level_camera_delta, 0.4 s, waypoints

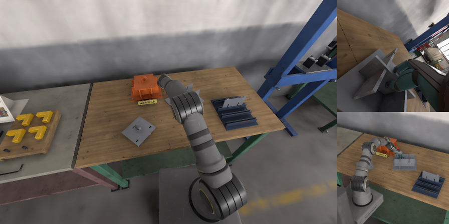R 81 628 607, 9 100 0, 86 -7 51, 1, tips 13 32 105, 21 45 106, 5 46 105. Base. Camera 696, 0 79 61, 100 0 0

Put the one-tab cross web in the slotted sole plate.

R500503499500500501499t504521491i497489496m499493496 B500500500
